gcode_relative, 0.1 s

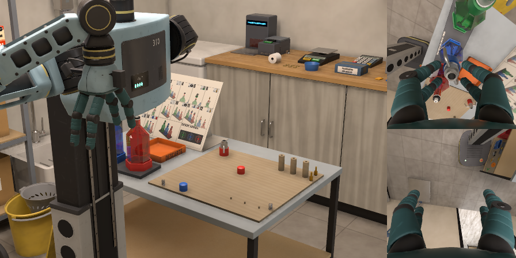R 240 -340 485, 0 0 -100, 0 100 0, 112, tips 19 -66 131, 19 66 131, -19 66 131, -19 -66 131. L -362 452 253, 0 0 -100, -29 96 0, 36, tips 19 26 131, 19 -26 131, -19 -26 131, -19 26 131. Base. Camera 880 -1137 839, -46 82 -33, 88 48 -1

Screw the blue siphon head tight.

T2 G91 G1 X0.1 Y-0.2 Z-6.9 A0.0 B0.0 C0.0 S35.9
